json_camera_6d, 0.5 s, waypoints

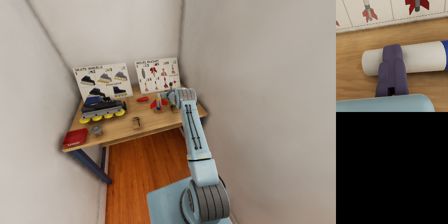R -19 -188 1050, -39 -42 82, 91 -26 31, 0. Camera 617, 0 -74 -67
{"arm": {"position": [-0.019, -0.188, 1.050], "rotation": [-0.089, -0.870, -0.484, 0.915, -0.264, 0.306], "gripper": 0.000}}

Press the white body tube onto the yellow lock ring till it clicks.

{"arm": {"position": [-0.019, -0.197, 1.043], "rotation": [-0.093, -0.875, -0.476, 0.915, -0.263, 0.305], "gripper": 0.000}}
